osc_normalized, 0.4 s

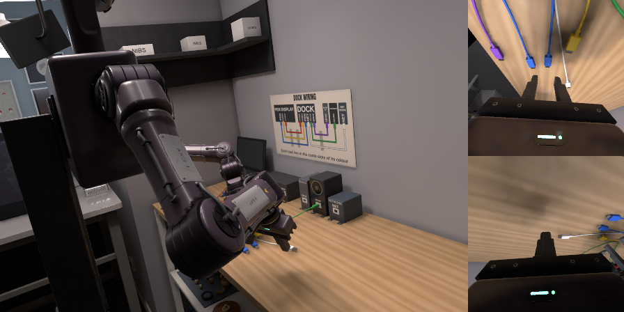R 412 -172 89, 42 13 -90, -30 95 0, 0. L 433 39 73, -7 -47 -88, 99 -14 0, 34. Base. Camera -84 -835 554, 48 85 -22, 84 -52 -15

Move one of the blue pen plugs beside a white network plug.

[0.002, 0.012, 0.002, -0.005, 0.004, 0.000, 1.00, 0.002, 0.011, -0.001, -0.003, 0.005, 0.000, 0.39, 0.003, 0.004, 0.002]
